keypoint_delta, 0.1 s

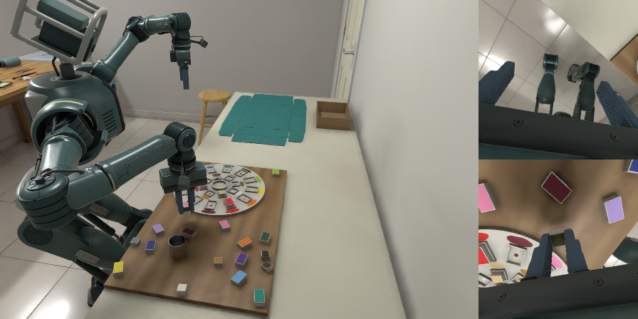R -139 547 721, 0 100 0, -91 0 -40, 18. L -205 356 1249, 0 100 0, 24 0 -97, 110. Base. Camera 607, 0 48 87, 100 -1 0

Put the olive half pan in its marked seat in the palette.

R529495539496500496503500503 L500500500 B500500500
